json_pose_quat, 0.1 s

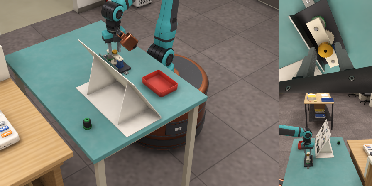R 456 -76 887, -1 0 -100, -81 59 0, 38. Base. Camera 1880 824 2012, -68 -36 -64, -47 89 -1
{"arm": {"position": [0.456, -0.076, 0.887], "rotation": [0.003, 0.452, -0.892, -0.001], "gripper": 0.038}, "base": [0.000, 0.000, 0.000]}

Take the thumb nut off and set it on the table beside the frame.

{"arm": {"rotation": [-0.002, 0.180, -0.984, -0.002]}}
